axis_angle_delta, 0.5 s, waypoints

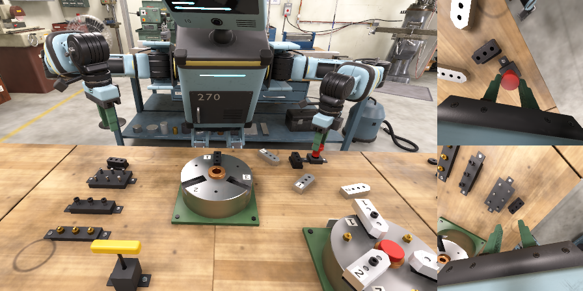R 413 -346 171, 0 0 -100, -70 -71 0, 34. L 380 325 69, 0 0 -100, -67 75 0, 37. Base. Camera 1016 -58 480, -84 5 -54, 5 100 2

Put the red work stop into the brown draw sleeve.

right position: 0.0 -0.1 0.0
left position: 4.2 -9.5 5.0; rotation: 0.03 -0.98 0.17 0.1; gripper: 0.1
base: 0.0 0.0 0.0
